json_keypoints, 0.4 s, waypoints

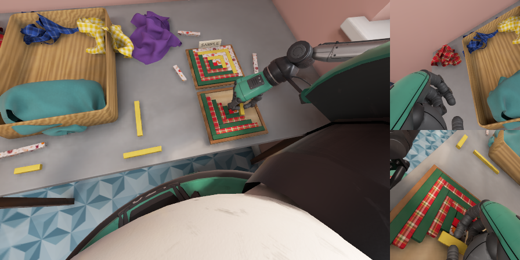R 281 -323 13, -1 -2 -100, 27 96 -2, 5, tips 18 32 107, 18 59 107, 7 45 63, -10 42 56, -22 42 50. L 466 314 303, 0 0 -100, -100 -1 0, 9, tips 18 -30 107, 18 -65 108, 7 -43 74, -10 -41 66, -21 -39 59. Base. Head -27 61. Camera 108 -30 491, 32 -23 -92, -46 -89 6
{"right": {"points": [281.7, -320.7, 133.4, 277.3, -335.3, 13.8, 284.0, -311.5, 13.2], "thumb": [17.9, 32.2, 106.9], "index": [18.3, 59.0, 107.0], "middle": [6.8, 44.7, 63.3], "ring": [-10.0, 42.4, 55.9], "little": [-22.0, 41.6, 50.5]}, "left": {"points": [466.0, 313.8, 422.7, 452.2, 314.1, 302.7, 480.7, 314.3, 302.8], "thumb": [17.9, -30.3, 106.7], "index": [18.1, -64.5, 108.3], "middle": [6.5, -43.0, 74.0], "ring": [-9.5, -40.6, 66.4], "little": [-21.2, -38.7, 59.5]}, "base": [0.0, 0.0, 0.000], "head": [-0.478, 1.058]}

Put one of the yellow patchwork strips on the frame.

{"right": {"points": [279.6, -316.5, 131.8, 274.7, -332.6, 12.2, 282.1, -305.9, 11.5], "thumb": [17.2, 30.2, 106.6], "index": [18.2, 62.3, 107.4], "middle": [6.8, 44.3, 63.3], "ring": [-10.0, 41.4, 55.9], "little": [-21.4, 41.2, 50.8]}, "left": {"points": [466.9, 313.8, 422.6, 452.8, 314.1, 302.5, 481.5, 314.3, 302.6], "thumb": [17.8, -29.3, 107.3], "middle": [6.5, -43.0, 74.1], "ring": [-9.6, -40.7, 66.5], "little": [-21.0, -38.6, 59.4]}, "base": [0.1, 0.0, 0.000]}
